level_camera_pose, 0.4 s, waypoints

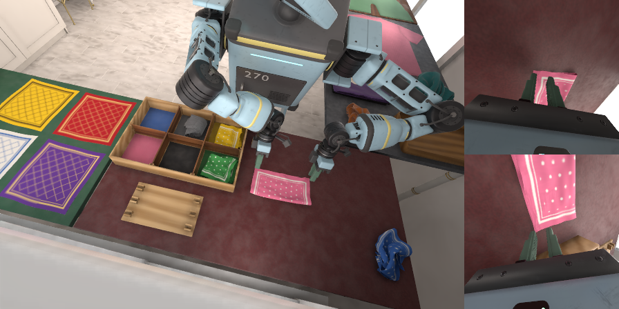R 172 752 407, -8 91 -42, -18 -43 -89, 20. L 396 752 360, -7 94 -32, -17 -33 -93, 21. Base. Camera 793, 7 86 51, 100 -9 0
R543688352492591458482457411020 L599688340493594468483467407021 B500500500

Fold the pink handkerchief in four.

R542680352492591459482458411023 L601680340496598478483478404024
